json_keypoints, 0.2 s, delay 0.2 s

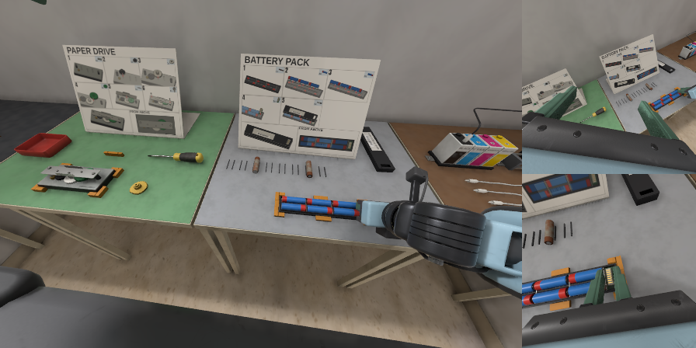R 475 -233 31, 64 0 -77, 1 -100 0, 17. L 396 241 452, 83 -27 -50, -48 -79 -38, 110. Base. Camera 210 9 430, 65 8 -75, 12 -99 0
{"right": {"points": [397.8, -233.7, 123.3, 474.8, -214.7, 31.3, 475.1, -251.7, 31.4]}, "left": {"points": [297.2, 273.1, 511.7, 364.8, 189.8, 427.4, 427.7, 292.2, 476.8]}, "base": [0.0, 0.0, 0.000]}

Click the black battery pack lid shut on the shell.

{"right": {"points": [430.4, -264.0, 151.5, 506.9, -224.3, 59.5, 508.4, -301.3, 59.8]}, "left": {"points": [297.1, 273.0, 511.7, 364.8, 189.7, 427.4, 427.7, 292.1, 476.9]}, "base": [0.1, -0.1, 0.000]}
